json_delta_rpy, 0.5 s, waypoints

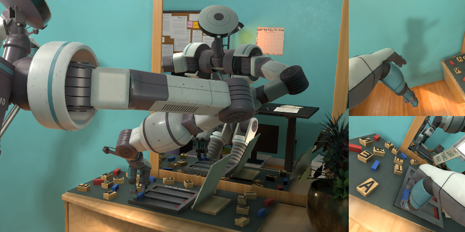R 574 -223 53, 0 0 -100, 97 -23 0, 26, tips 21 26 153, 23 88 154, 9 55 79. L 703 304 485, 0 0 -100, -100 0 0, 119, tips 22 14 152, 30 -130 154, 6 -130 154. Camera -969 -748 649, 95 24 -17, 25 -97 3

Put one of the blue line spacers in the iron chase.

{"right": {"position": {"x": -0.2, "y": -0.1, "z": 7.0}, "grip": 0.31, "thumb": {"thumb_x": 0.0, "thumb_y": -8.3, "thumb_z": 0.1}, "index": {"index_x": -0.9, "index_y": 9.6, "index_z": 0.1}, "middle": {"middle_x": 0.0, "middle_y": -0.3, "middle_z": 5.9}}, "left": {"position": {"x": -0.1, "y": 0.0, "z": 0.0}}}
